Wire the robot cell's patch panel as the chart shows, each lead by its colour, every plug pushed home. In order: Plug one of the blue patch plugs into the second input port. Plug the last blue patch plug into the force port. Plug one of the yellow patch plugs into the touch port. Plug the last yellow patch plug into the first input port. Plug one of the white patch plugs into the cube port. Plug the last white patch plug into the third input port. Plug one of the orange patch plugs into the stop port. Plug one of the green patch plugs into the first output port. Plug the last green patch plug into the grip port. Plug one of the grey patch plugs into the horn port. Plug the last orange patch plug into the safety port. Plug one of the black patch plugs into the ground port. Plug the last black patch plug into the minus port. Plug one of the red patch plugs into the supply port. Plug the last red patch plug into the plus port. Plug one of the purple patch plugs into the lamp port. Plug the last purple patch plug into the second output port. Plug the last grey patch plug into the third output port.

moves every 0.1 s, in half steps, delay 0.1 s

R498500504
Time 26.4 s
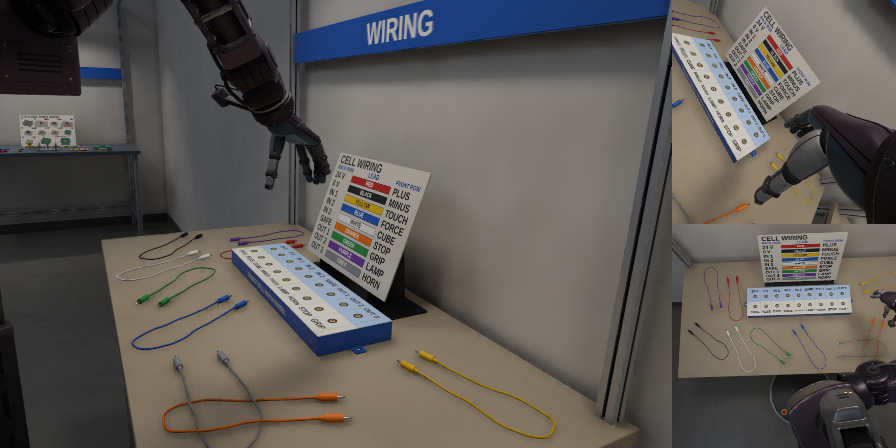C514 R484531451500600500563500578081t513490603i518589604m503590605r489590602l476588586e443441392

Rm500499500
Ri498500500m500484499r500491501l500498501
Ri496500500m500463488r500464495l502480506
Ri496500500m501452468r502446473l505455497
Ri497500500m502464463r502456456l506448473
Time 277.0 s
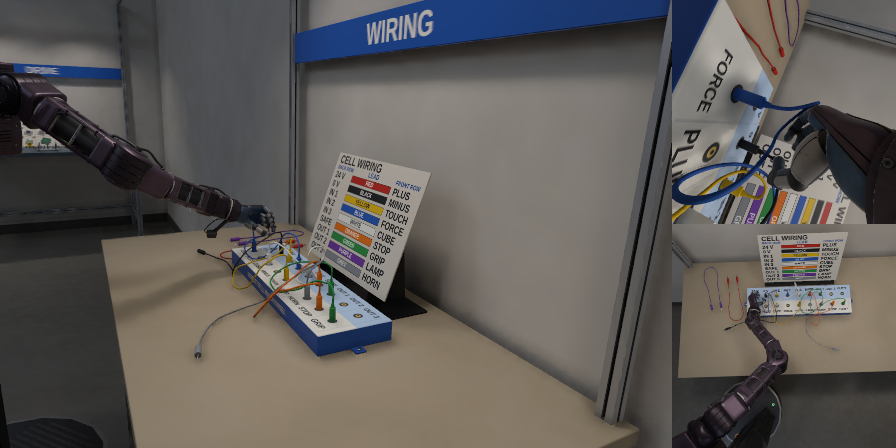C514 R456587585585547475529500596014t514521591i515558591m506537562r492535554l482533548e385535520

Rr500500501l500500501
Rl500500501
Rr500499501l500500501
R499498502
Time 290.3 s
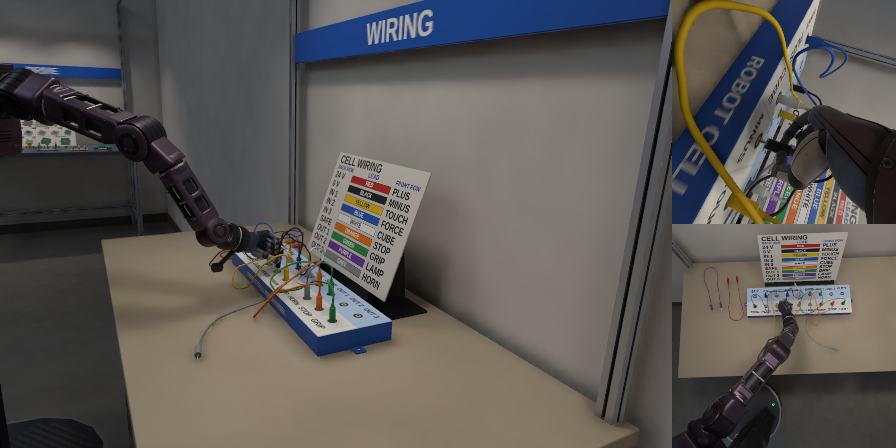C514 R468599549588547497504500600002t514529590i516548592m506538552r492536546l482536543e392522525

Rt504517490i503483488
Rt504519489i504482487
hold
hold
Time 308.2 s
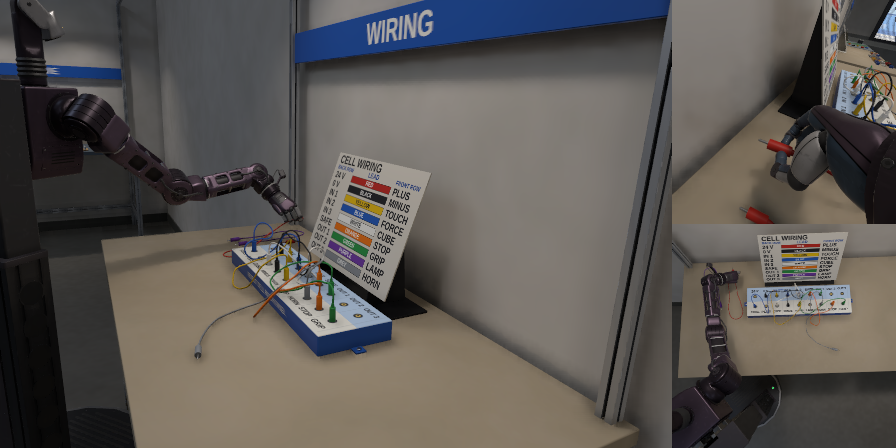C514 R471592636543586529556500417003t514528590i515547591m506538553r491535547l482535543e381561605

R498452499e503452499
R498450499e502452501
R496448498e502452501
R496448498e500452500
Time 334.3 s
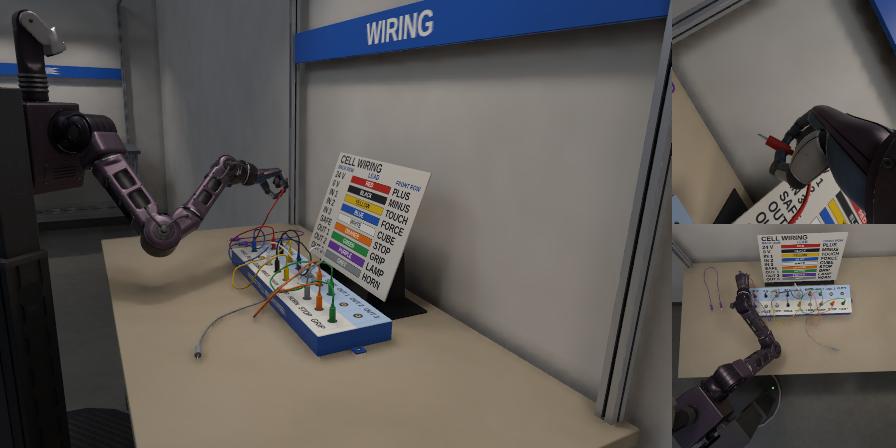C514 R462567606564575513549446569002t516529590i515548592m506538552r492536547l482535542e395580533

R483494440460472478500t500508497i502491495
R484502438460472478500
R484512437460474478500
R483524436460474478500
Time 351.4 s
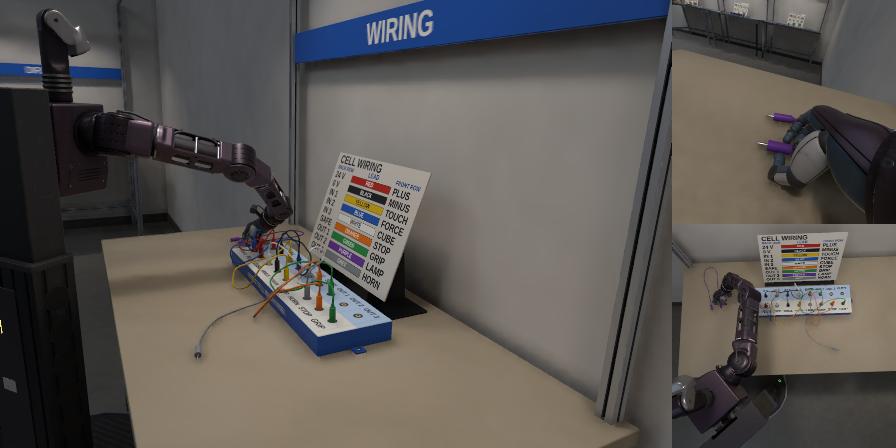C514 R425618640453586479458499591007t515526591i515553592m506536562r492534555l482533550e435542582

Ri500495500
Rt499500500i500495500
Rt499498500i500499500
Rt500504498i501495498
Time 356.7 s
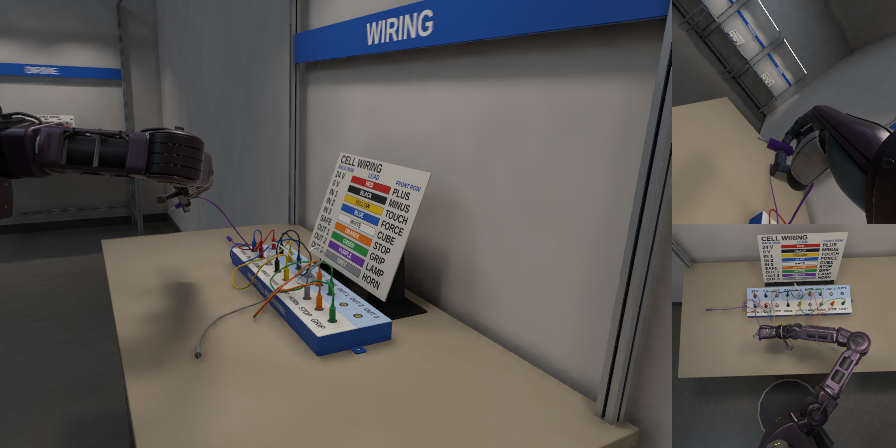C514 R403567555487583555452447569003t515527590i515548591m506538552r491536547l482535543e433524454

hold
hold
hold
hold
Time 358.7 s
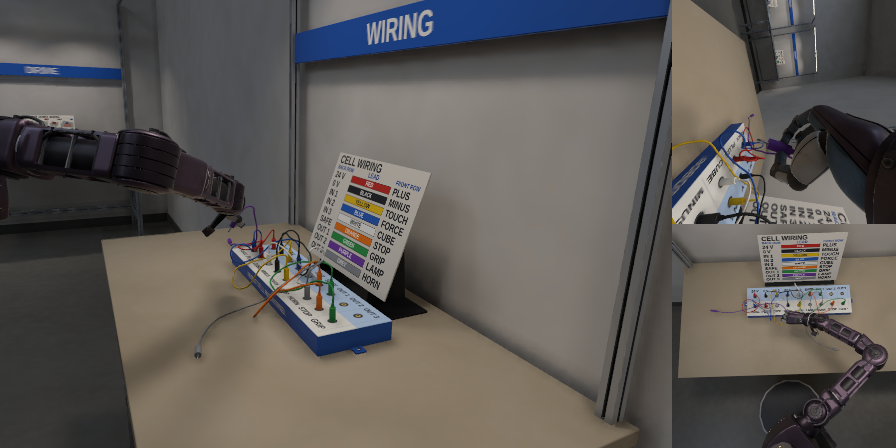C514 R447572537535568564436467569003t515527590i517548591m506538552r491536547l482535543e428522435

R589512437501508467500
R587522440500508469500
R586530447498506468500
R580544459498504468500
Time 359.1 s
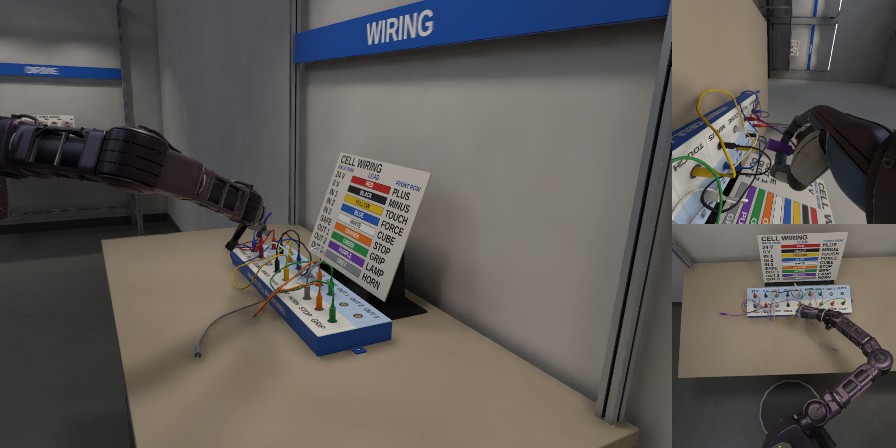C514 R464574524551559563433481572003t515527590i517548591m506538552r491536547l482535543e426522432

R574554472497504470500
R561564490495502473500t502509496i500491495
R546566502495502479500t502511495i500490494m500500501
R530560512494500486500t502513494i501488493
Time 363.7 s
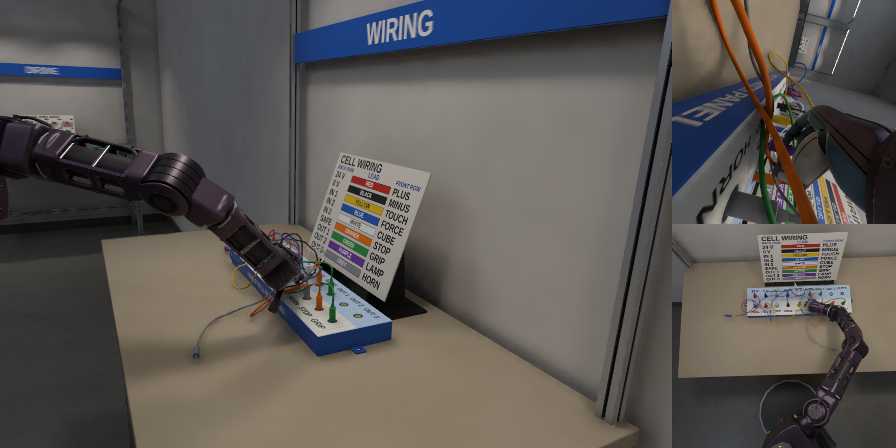C514 R482600524557548567431483570001t512529589i516548592m506538553r491536547l482535543e433535455

R496440504
R491424513500500500500t504517491i503483489
R486440520t504518490i504482488
R488462519i504481487
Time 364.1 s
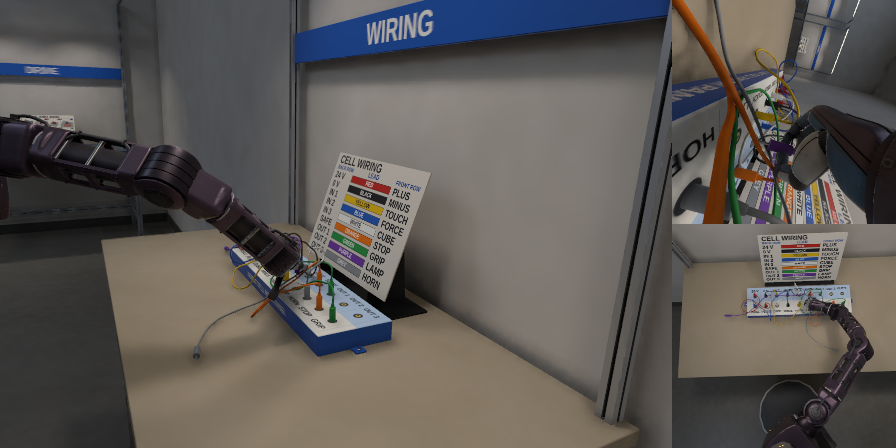C514 R481590525557548567431483571001t513529590i516548592m506538553r491536547l482535543e432529448

Rt504517491i503483489
Rt504513494i503487492m500500499
Rt503509497i502490495
Rt503509496
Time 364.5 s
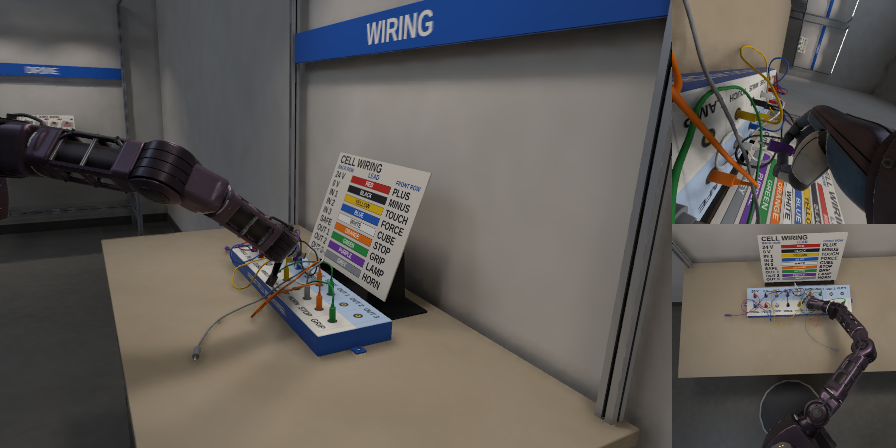C514 R481587527557548567431483571002t513529590i515548592m506538552r491536547l482535543e432529447

R497498501
hold
hold
hold
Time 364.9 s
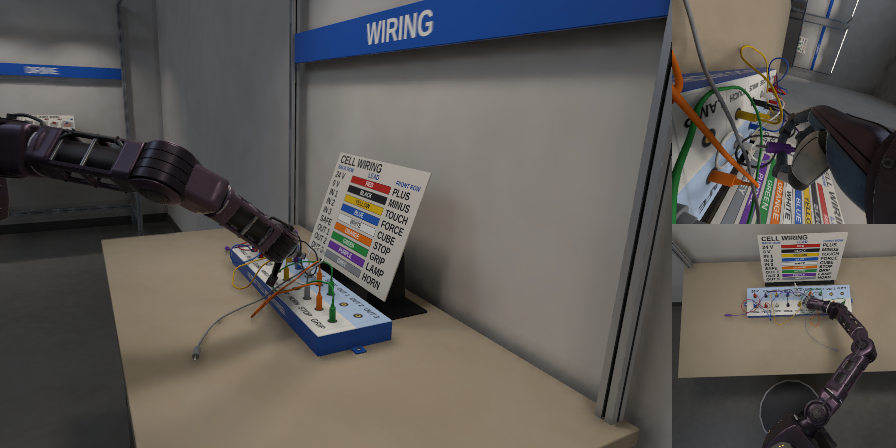C514 R481587527557548567431483570002t513528590i520547592m506538552r491536547l482535543e432529447

R499498497502516501500
R501498494504532502500
R501498489504542504500
R503498490505542503500
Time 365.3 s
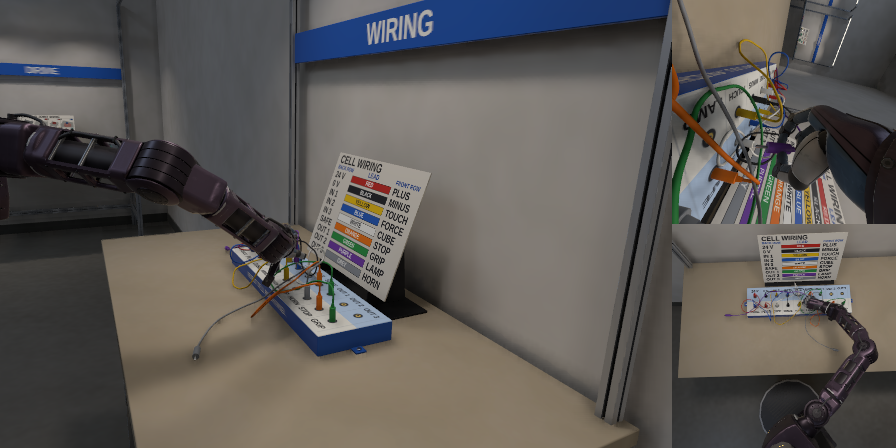C514 R481587526564548560441482578002t513528590i520547592m506538552r491536547l482535543e431528443

R502500492505542503500
R502500492505544503500t504510496i497490494m500500501
R502500492507544504500
R504498491506544501500
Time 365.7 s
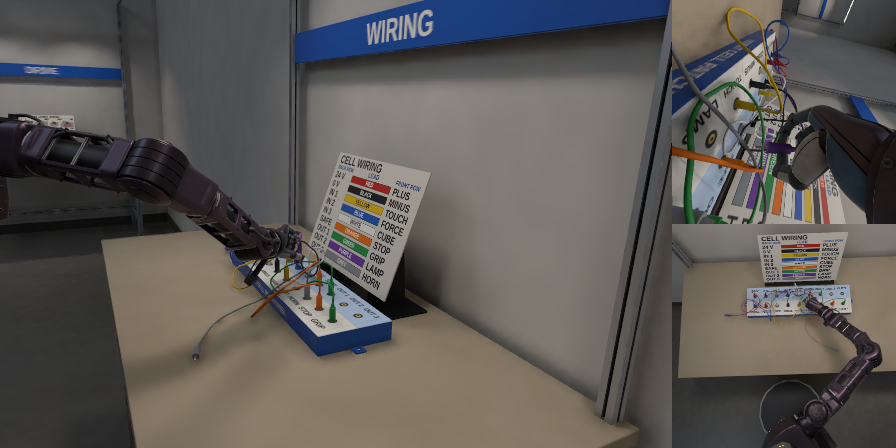C514 R483587524577547542465477591001t513528590i521546592m506538552r491536547l482535543e430527441

R505500489506544501500
R505500489504542500500t505510495i496490493
R509502487504540500500
R510508485504534500500
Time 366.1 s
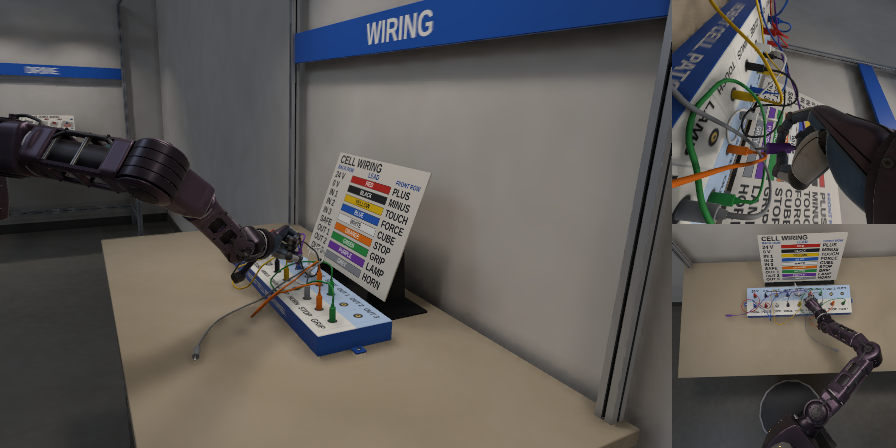C514 R484587521586547521491473596002t514528591i518547592m506538553r491536547l482535543e430528442

R510526485503522499500i501491495
R506542487
R502550496500502500500
R495544506
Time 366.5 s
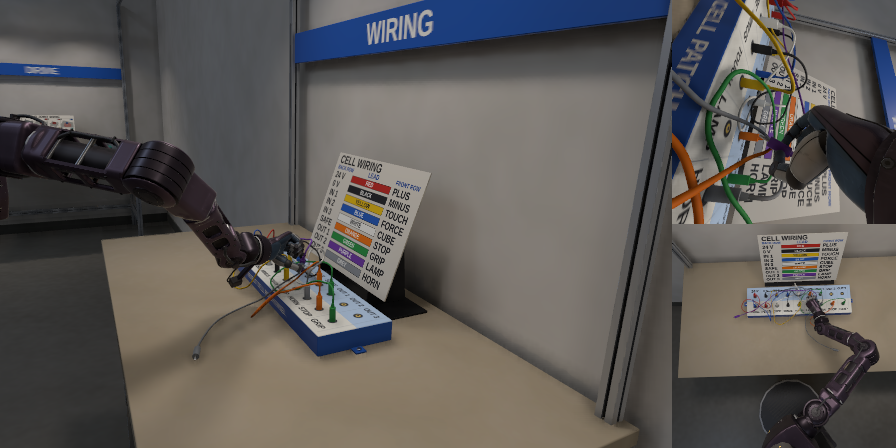C514 R486592518588546511503471596003t516528590i515547592m506538553r491536547l482535543e432530447

R487528518
R485512522t499510495i502490494
hold
R494500508
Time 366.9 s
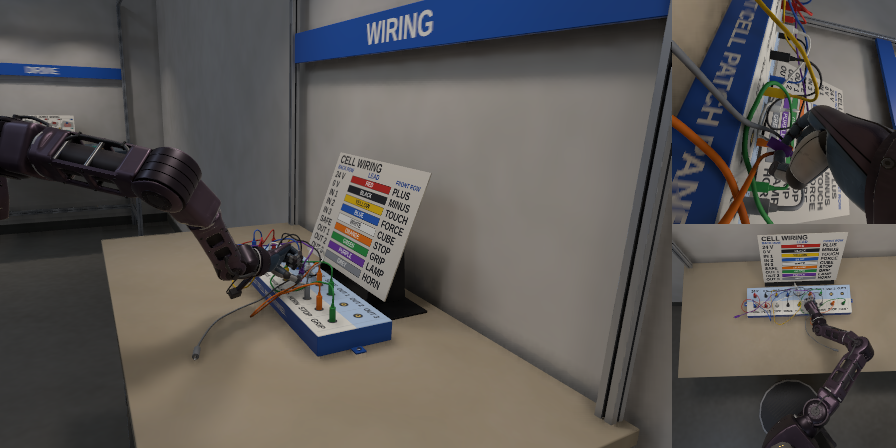C514 R485597521588547511503471596003t516528590i515547592m506538553r491536547l482535543e432532451

hold
hold
hold
hold
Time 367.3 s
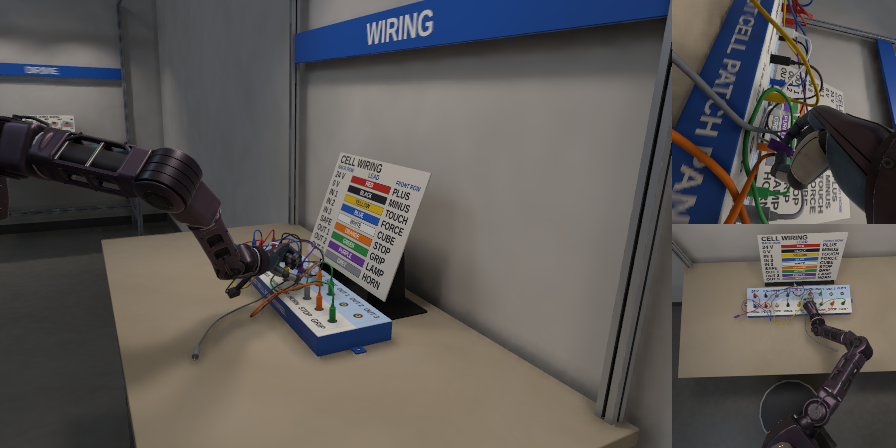C514 R484598521588547511503471596003t515528590i515547592m506538553r491536547l482535543e432532451

R498494499485500499500
R496490498472498497500
R495488497465496498500
R495490497466494497500
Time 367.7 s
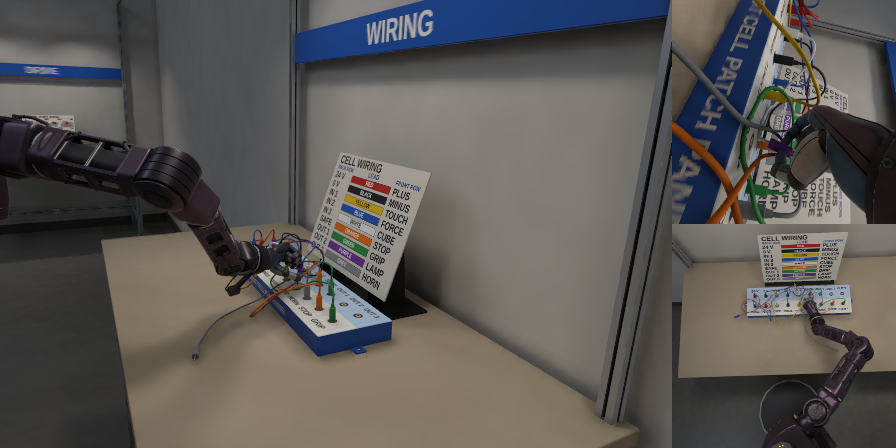C514 R484597521588547506503482598003t515528590i515547592m506538553r491536547l482535543e432531449

R496492498477496497500
R496496500489498499500
R497498501
hold
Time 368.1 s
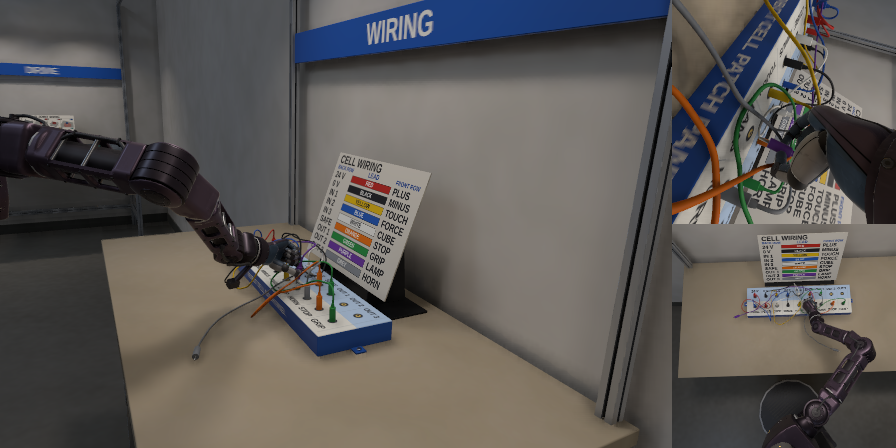C514 R484596520588547502500495600003t515528590i515547592m506538553r491536547l482535543e432530448

hold
R497498501
R497500501
R499506502
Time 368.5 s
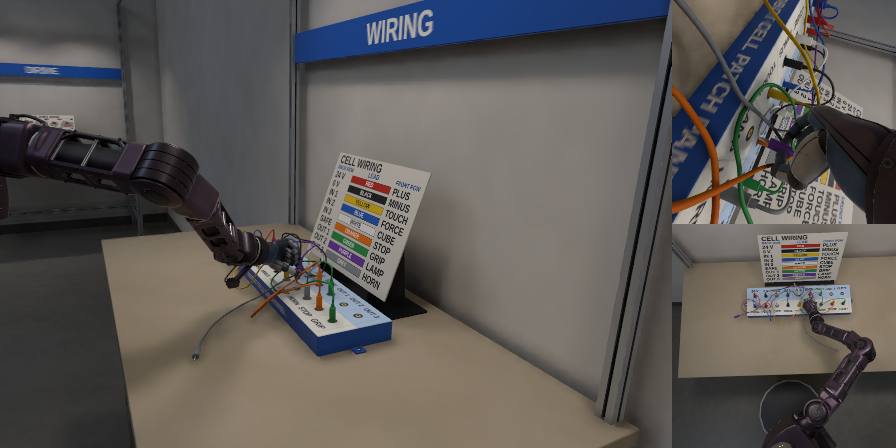C514 R484596520588547502500495600003t515528590i515547592m506538553r491536547l482535543e432530448

R499514502
R499516502
R499514502
hold
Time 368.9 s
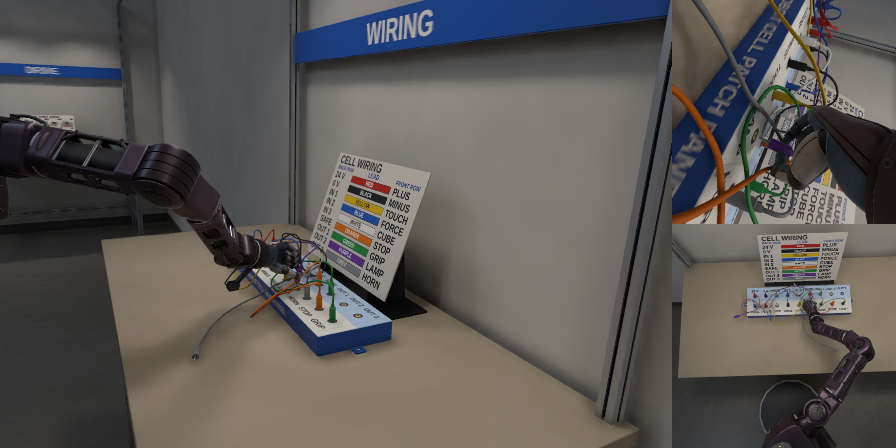C514 R484598521588547502500495600003t515528590i515547592m506538553r491536547l482535543e432531450

R497504501e503498508
R497504501e504494511
R497504501e501498507
hold
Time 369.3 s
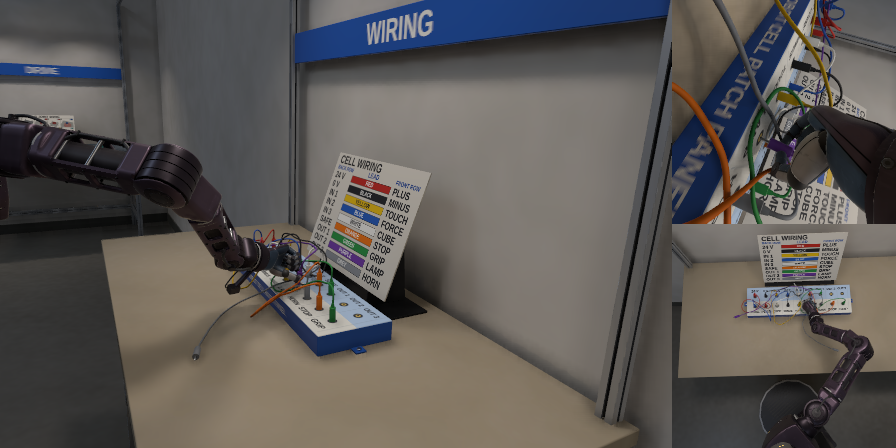C514 R484599521588547502500495600003t514528590i515547592m506538553r491536547l482535543e433530452

hold
Rt502511496i502489494
Rt502513494i503487492
Rt502514493i502486491
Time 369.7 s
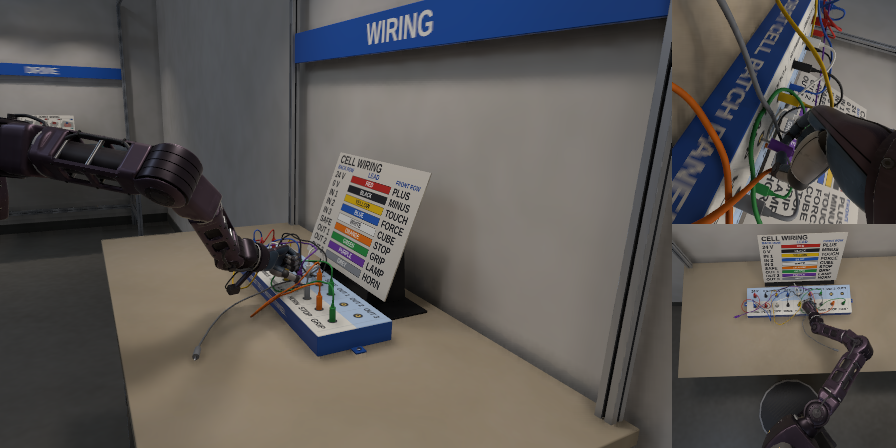C514 R484599521588547502500495600002t514528590i517548592m506538553r491536547l482535543e433530451

Rt502516491i502484489
Rt503518490i504483488
Rt503519489i504481486
hold
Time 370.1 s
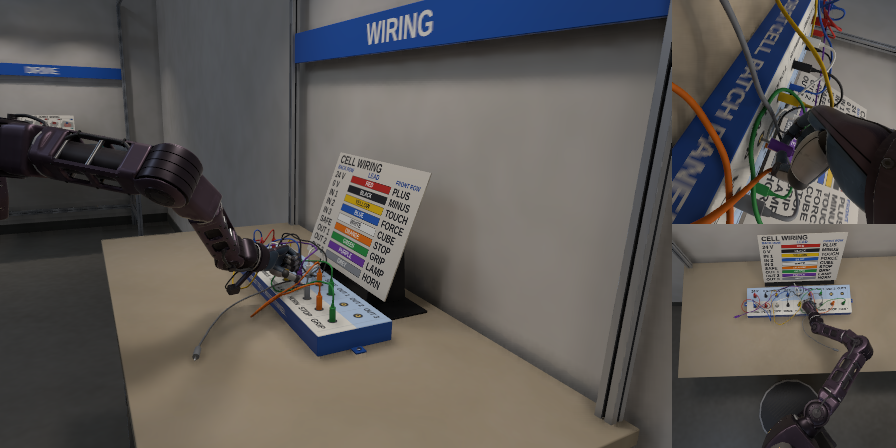C514 R484599521588547502500495600002t514529590i515547592m506538553r491536547l482535543e433530451

R496502500
R489504499
R487508498
R492512498
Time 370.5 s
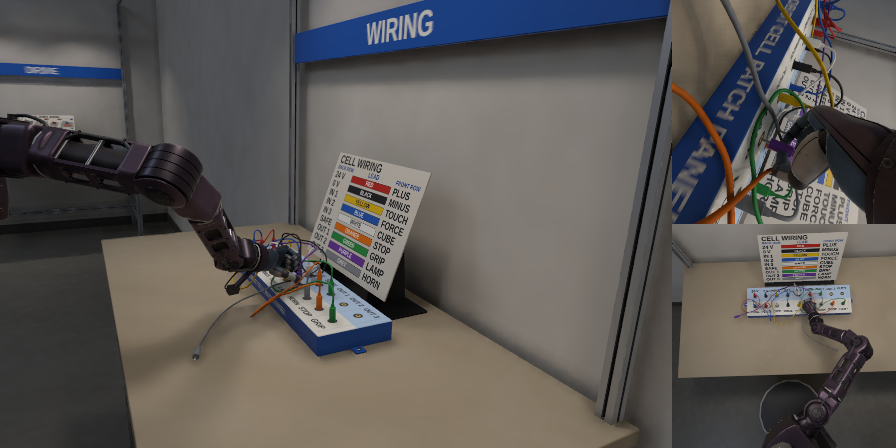C514 R483600521588547502500495600002t514529590i515548592m506538553r491536547l482535543e433530451

R496516498
R498516499
R496520498
R498522499
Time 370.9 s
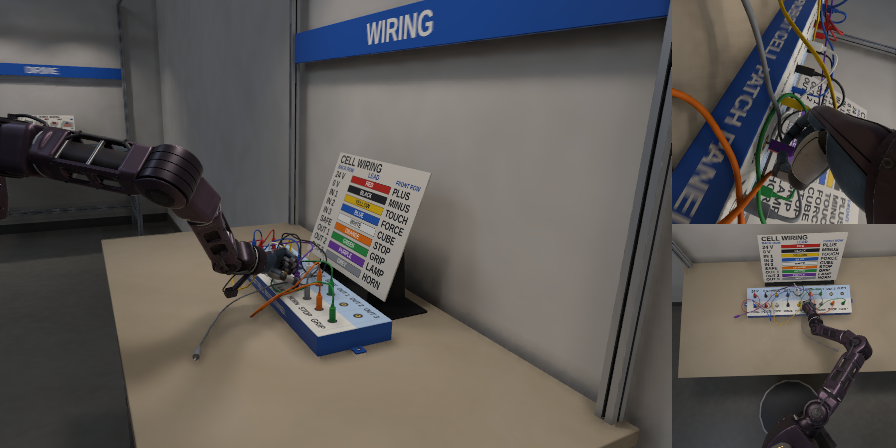C514 R483601520589546502500495600001t513529590i515548592m506538553r491536547l482535543e433531453

R498522499
hold
hold
hold
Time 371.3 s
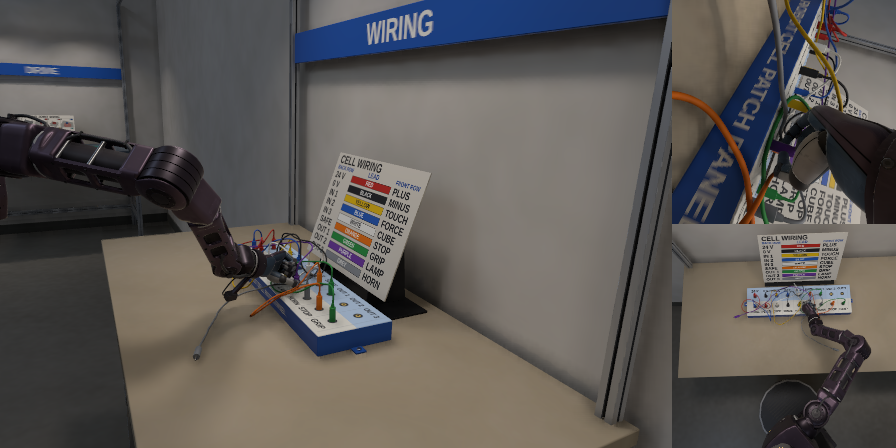C514 R482603520589546502501494600001t512529589i515548592m506538553r491536547l482535543e433532454

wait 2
R498502499
R498494499
R498492499
R497492501
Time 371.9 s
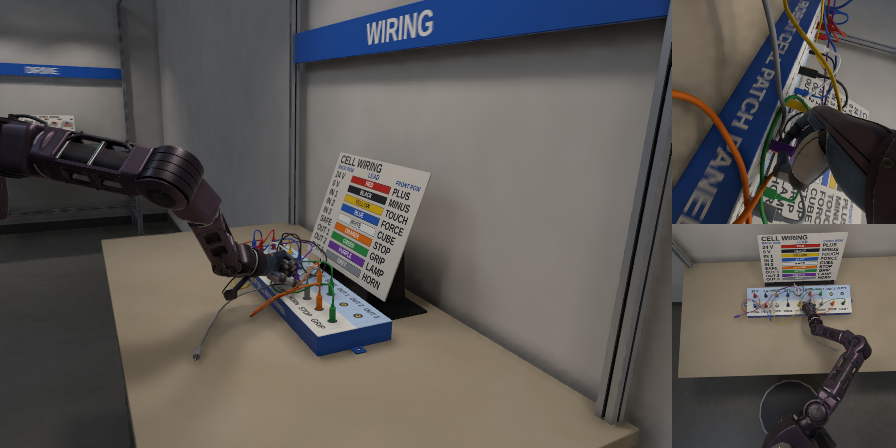C514 R482602520588547502500495600001t513529590i515548592m506538553r491536547l482535543e433531453

hold
Rt503517490i504483488e497504492
Rt503519489i504481487e496510489
hold
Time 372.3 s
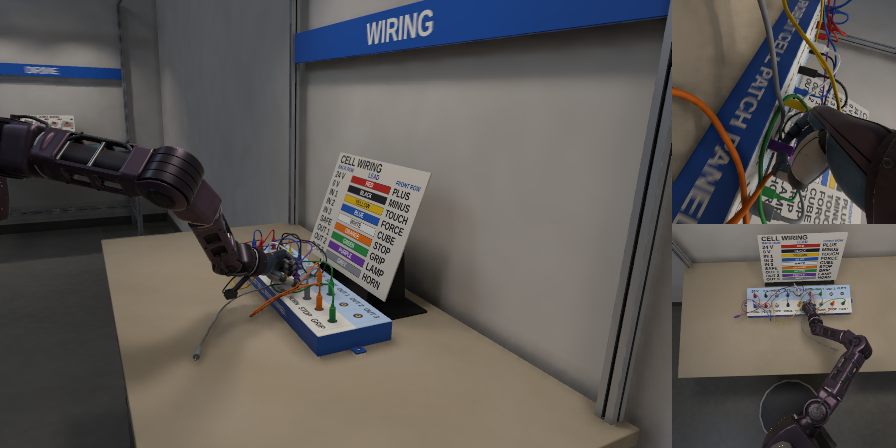C514 R482602520588547502500495600002t514529590i515547592m506538553r491536547l482535543e432532451

Ri504481486e495512488
hold
Re494514486
Ri504481486
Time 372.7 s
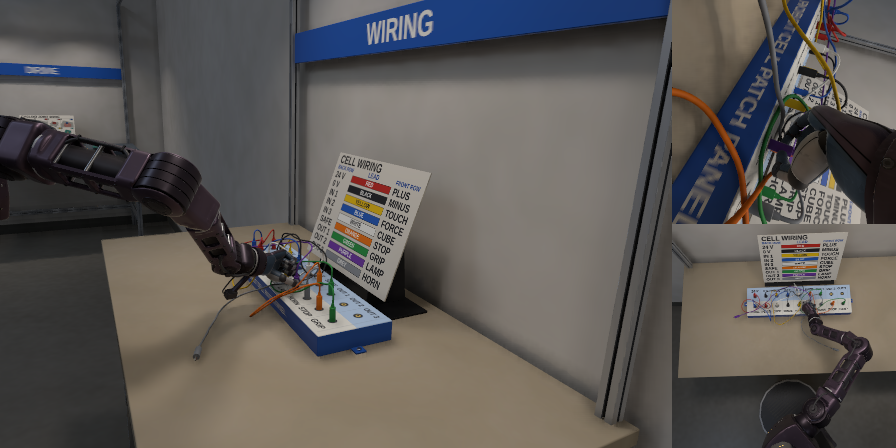C514 R482602520588547502500495600002t514529590i516547592m506538553r491536547l482535543e432534450

Rt503515491i503485489m500499501r500500501l500500501
R496498500t502505497i501497495m500499505r501497503l501499503
R485490499t500495500i499508499m500499506r500498507l501498506
R469478500t500493501i499510500r500498507l500499504
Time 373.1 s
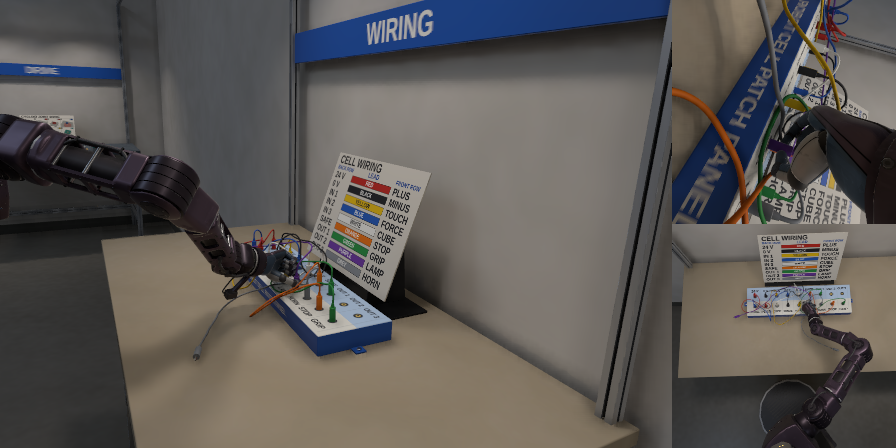C514 R482602520588547502500495600003t514528590i516550591m506537557r492534550l482534546e431535449

R457456501t500492501i498509500m499500505
R455440500t500495501i499505500l500500501
R458428499t500499500i500501500r500500501l501499502
R462424499r500500501
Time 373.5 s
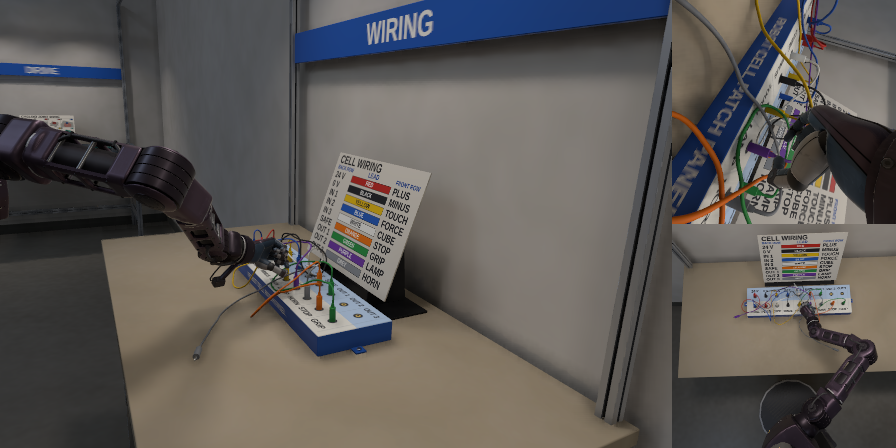C514 R474592520588547502500495600014t514521591i514558591m505537562r492534555l482533549e431529444

R473442500i500499500
R487470500l500500501
hold
hold
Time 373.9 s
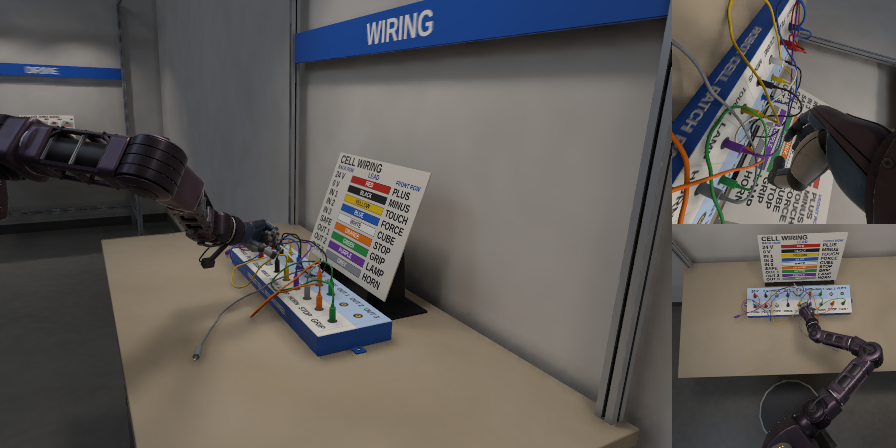C514 R471584520588547502500495600013t514522591i514557592m505537562r492534556l482532550e430526441

hold
hold
R487496500511490510500
R474492498521480521500
R462488501526472533500
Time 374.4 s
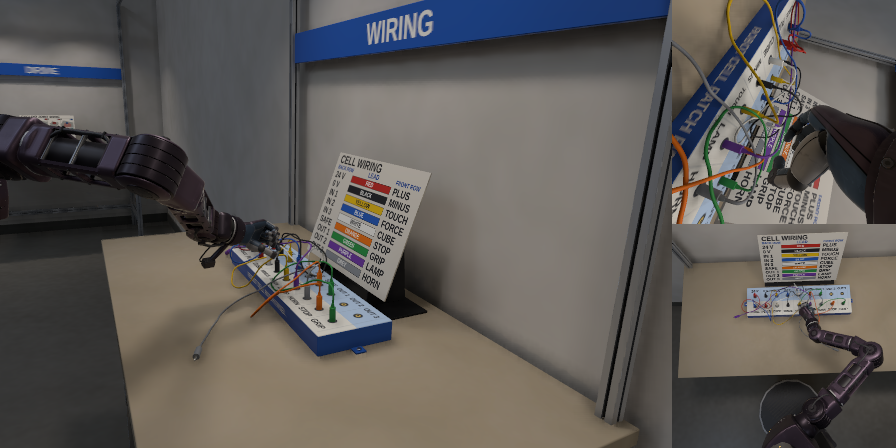C514 R470584520587550507497491600013t514522591i514557592m505537562r492534556l482532550e429524438

R454486511526468537500
R448482524524466541500
R446480533519466543500
R440476544515466546500
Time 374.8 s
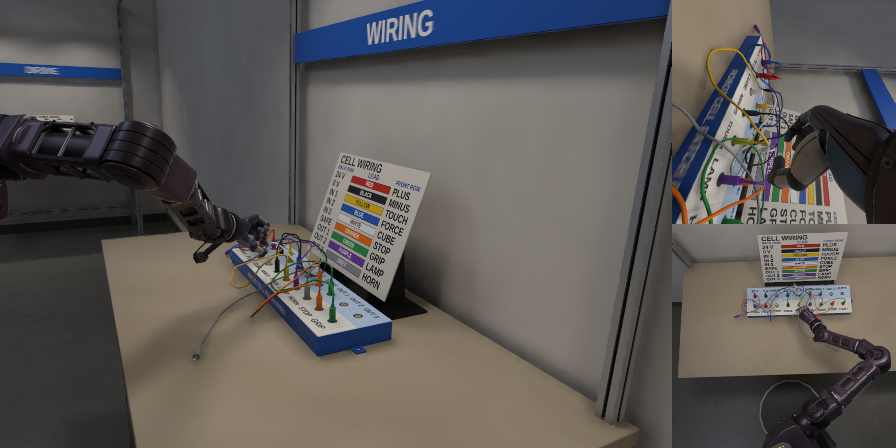C514 R461582523568565533481472594013t514522591i514557592m505537562r492534556l482532550e427520433

R440476553512468544500
R448480550506474537500
R459484542500482527500
R466486537498486521500
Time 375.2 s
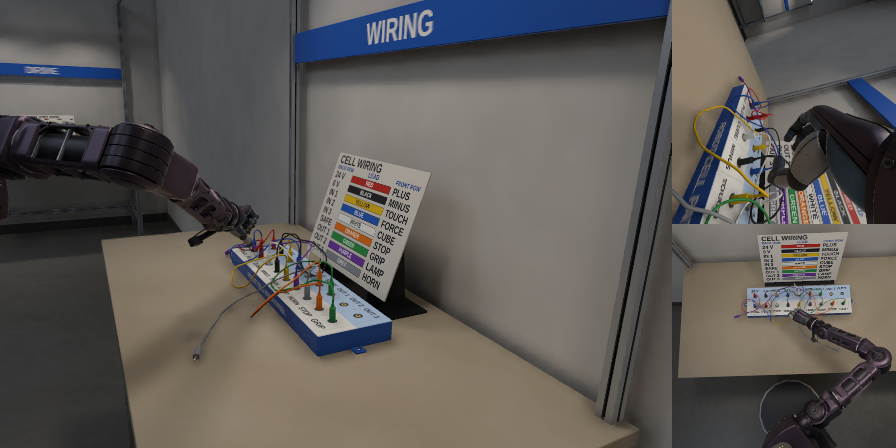C514 R450579532542577547473461588013t514522591i514557592m505537562r492534556l482532550e428522434

R463488544497486523500
R455486560494482530500
R445488580489480537500
R445494593481484539500
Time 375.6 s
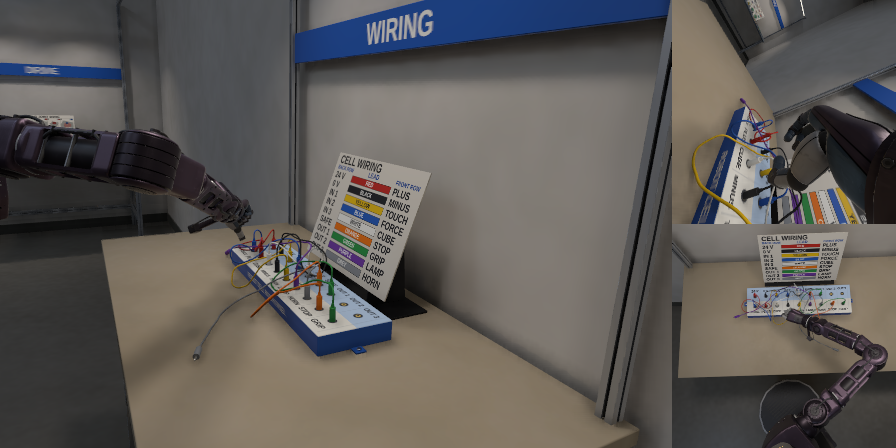C514 R443577541523585548471459586013t514522591i514557592m505537562r492534556l482532550e431525442

R450502596472490538500e527514604
R458510593468500533500e520500613
R467510586469510527500
R471512577472520522500
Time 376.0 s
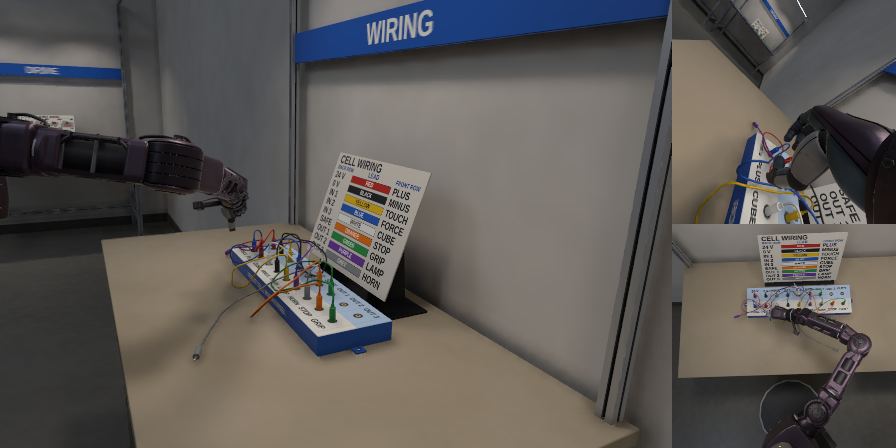C514 R433578558499594533475468591013t514522591i514557592m505537562r492534556l482532550e434526462

R474510570474526516500
R478506563479528512500
R480504555483528507500
R481500548488530505500
